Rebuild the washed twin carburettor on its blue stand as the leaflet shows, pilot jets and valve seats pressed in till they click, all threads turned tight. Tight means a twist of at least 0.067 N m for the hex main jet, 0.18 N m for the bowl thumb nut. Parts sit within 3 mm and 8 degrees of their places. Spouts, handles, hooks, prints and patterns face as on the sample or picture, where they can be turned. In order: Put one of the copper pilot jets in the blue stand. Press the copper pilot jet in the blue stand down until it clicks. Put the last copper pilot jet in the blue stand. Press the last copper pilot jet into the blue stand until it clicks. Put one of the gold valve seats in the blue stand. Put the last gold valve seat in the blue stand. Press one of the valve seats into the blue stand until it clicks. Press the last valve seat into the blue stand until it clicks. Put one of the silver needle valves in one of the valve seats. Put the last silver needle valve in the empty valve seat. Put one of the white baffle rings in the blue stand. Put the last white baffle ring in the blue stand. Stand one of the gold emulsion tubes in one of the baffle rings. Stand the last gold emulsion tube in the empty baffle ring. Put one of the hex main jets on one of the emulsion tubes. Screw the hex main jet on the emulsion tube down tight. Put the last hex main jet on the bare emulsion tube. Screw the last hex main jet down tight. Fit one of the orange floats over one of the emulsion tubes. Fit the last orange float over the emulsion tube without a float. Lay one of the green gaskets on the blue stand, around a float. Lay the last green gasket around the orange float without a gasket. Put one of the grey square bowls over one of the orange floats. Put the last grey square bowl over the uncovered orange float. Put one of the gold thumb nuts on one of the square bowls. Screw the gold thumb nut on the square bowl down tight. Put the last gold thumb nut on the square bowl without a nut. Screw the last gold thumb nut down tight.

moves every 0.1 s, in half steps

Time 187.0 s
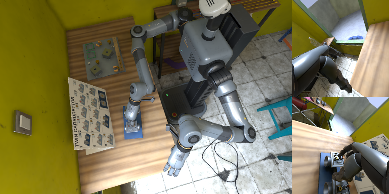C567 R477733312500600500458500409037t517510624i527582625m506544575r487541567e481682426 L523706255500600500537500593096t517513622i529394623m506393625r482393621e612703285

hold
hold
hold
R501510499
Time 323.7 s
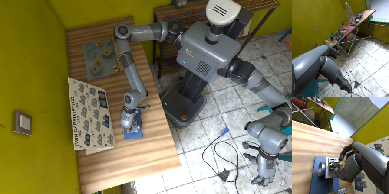C567 R470737302499600502468501405003t517532608i525560609m506544574r487540565e461665411 L614706245500600500483500598096t517513622i529394623m506393625r482393621e673703318

R499498496497422500500r500500502
R499496496499432499500
R500498497501434499500
R500498497500432500500
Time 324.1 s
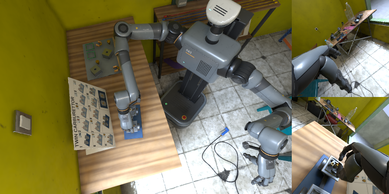C567 R471737302499600501521502402003t517532608i525560609m506544575r487540567e461663412 L614706245499600500483500598096t517513622i529394623m506393625r482393621e674703318

R501500499500438500500
R501500501500462500500
R501500501
hold
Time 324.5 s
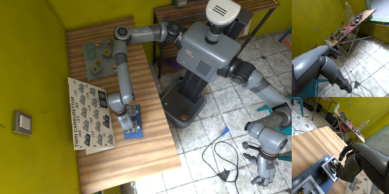C567 R471737302500600501543501410003t517532608i525560609m506544575r487540567e460667410 L614706245500600500483500598096t517513622i529394623m506393625r482393621e674703318

hold
Rt500504500i500496500
Rt500505500i499495500
R500500500500502500500t500502500i499494500
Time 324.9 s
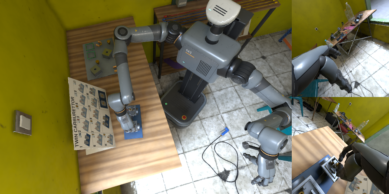C567 R471737302499600501542501409000t517535608i525556609m506544575r487540567e460667410 L614706245500600500483500598096t517513622i529394623m506393625r482393621e674703318

Rt500499499i499494499
R500502500500502500500t501503498i500497498
R500502500t501504498i500497497m500500499r500500498
R499500501500502500500t501506498i500497498m500500497r500500497
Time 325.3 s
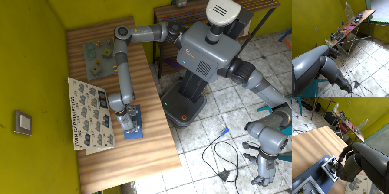C567 R471737302499600501541501409000t517534607i525554609m506544574r487540566e460667410 L614706245499600500483500598096t517513622i529394623m506393625r482393621e674703318

R500500500499504499500
R500500500499514499500i500496498m500500497r500500498
R500500500500522500500t501506498i500495497m500500497r500501498
R500500500500526500500m500500497r500501498
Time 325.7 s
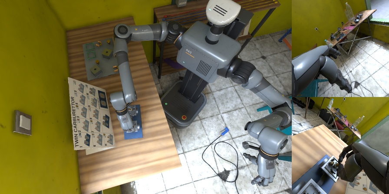C567 R471737302500600501530501405000t516535608i525554609m506544570r487541563e460666411 L614706245500600500483500598096t517513622i529394623m506393625r482393621e673703318

R500500500500528500500t502507497i500494496m500500497r500500497
R500500500500528500500t502508497i499493496r500500497
R500500500500526500500m500500498r500501498
R500500500500516500500t503509496i499492495m500500498r500501498
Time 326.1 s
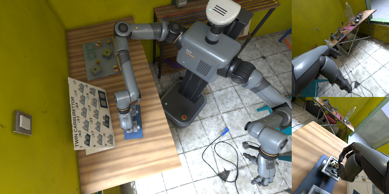C567 R471737302500600501511501401000t515535608i525554609m506544567r487541560e461662412 L614706245500600500483500598096t517513622i529394623m506393625r482393621e673703318

R500502500500506500500
Rt504510495i499491494m500500498r500501498
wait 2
Rt504511495i499490494m500501499r500500499
Rt505512494i499489493
Rt505513494
Rt505514493i499488492r500500501
Rm500499501
Rt505515492i499487491
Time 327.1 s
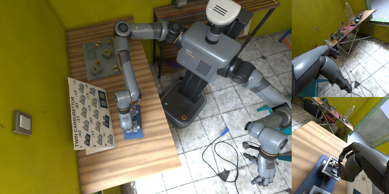C567 R471737302500600501509501400000t515535608i525554609m506545564r486542558e461662412 L614706245500600500483500598096t517513622i529394623m506393625r482393621e674703318

hold
Rt506516491i499486490m500500501
R499502499500504500500
R499502499500516500500
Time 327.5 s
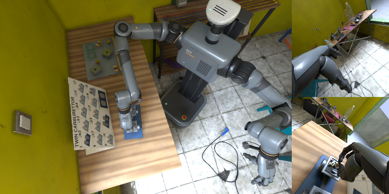C567 R471737302500600501508501400000t515535608i525554609m506544565r487543558e461662412 L614706245499600500483500598096t517513622i529394623m506393625r482393621e674703318

R497502500500530500500t506518490i499485489
R497502500500536500500
R499502501500538500500i499484488m500500499
R499502501500540500500t508519489
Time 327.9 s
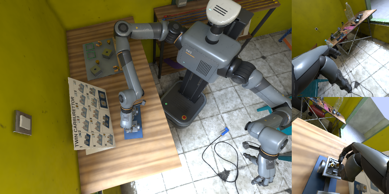C567 R471737302500600501484501401000t514536608i525554609m506544566r486543558e461662413 L614706245499600500483500598096t517513622i529394623m506393625r482393621e674703318

R499500501500538500500i499483487
R497500500500524500500t509520488r500500499
Rt509519489i499483488m500500499
Rt508516491i499486490
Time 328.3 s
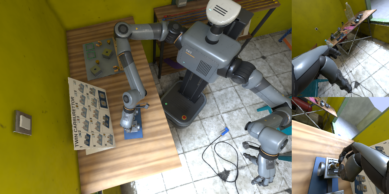C567 R470737302499600501466501406000t514536608i525553609m506544564r486543557e461663412 L615706245499600500483500598096t517513622i529394623m506393625r482393621e674703318

Rt509518489i499484488
R497502500500502500500t509521487i499482485
R499502501500510500500m500501499e501496499
R499502501500518500500e502498496
R499502501500522500500
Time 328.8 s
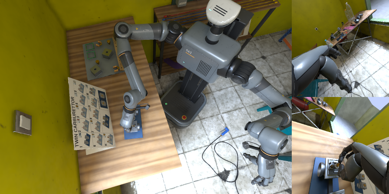C567 R470737302499600501460501408000t514536608i525554609m506545563r486542557e461663411 L614706245499600500483500598096t517513622i529394623m506393625r482393621e674703318

R499502501499522499500
R499500501500514500500
R499500501500506500500
hold
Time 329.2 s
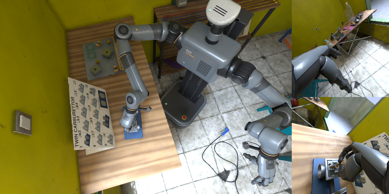C567 R470737302499600501451500413000t513536608i525554609m506545563r486542557e461663410 L614706245499600500483500598096t517513622i529394623m506393625r482393621e674703318

hold
R499502501500514500500
R499502501500526500500t511521487i499481485
R499502501500532500500e505496485
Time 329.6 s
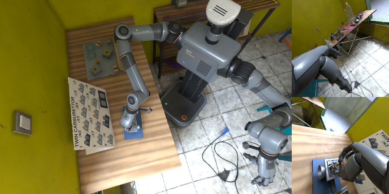C567 R470737302499600501445500417000t513536608i525554609m506545563r486542557e461664409 L614706245499600500483500598096t517513622i529394623m506393625r482393621e674703318

R499502501500532500500
R499502501500520500500
hold
hold
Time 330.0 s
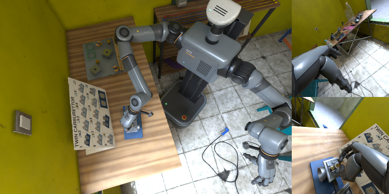C567 R470737302499600501431500427000t513536608i525553609m506545563r486542557e462663406 L615706245499600500483500598096t517513622i529394623m506393625r482393621e674703318

R499502501500510500500
R499502501500520500500
R497502503500522500500
R497502503500522500500t513521486
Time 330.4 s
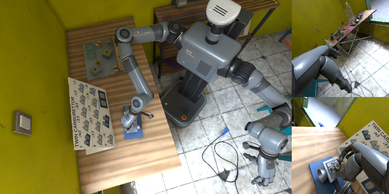C567 R470737302499600501424500435000t512536608i524553609m506545563r486542557e463664404 L615706245499600500483500598096t517513622i529394623m506393625r482393621e674703318

R497502503500514500500
hold
hold
R498502504500510500500
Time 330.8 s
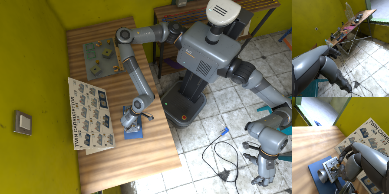C567 R470737302499600501420500440000t512536608i524553609m506545563r486542557e463664403 L615706245499600500483500598096t517513622i529394623m506393625r482393621e674703318

R498502504500520500500
R498502504500522500500
R500502503500522500500t515522486
Re506494489
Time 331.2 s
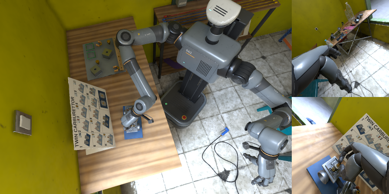C567 R470737303499600501412500453000t511537608i524553609m506545563r486542557e464664400 L615706245499600500483500598096t517513622i529394623m506393625r482393621e674703318

hold
R498502504499502499500
hold
hold
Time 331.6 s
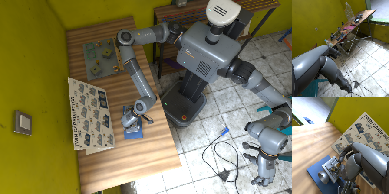C567 R470737303500600501411500454000t511537608i524553609m506545563r486542557e465663399 L614706245499600500483500598096t517513622i529394623m506393625r482393621e673703318

R499500501500500500500
hold
hold
hold
R500500500500500500500
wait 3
Rt514522485
R499500501t508511495i499490494
R498502504t500499500i500499500
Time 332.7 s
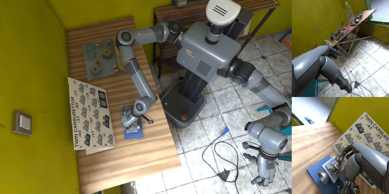C567 R470736303500600501411500454000t511537608i524553609m506545563r486542557e465663399 L614706245499600500483500598096t517513622i529394623m506393625r482393621e673703318

R498502504499502501500i500501500
Rt500498500i500502500
Rt500497500i500503500
Rt500496500i500504500
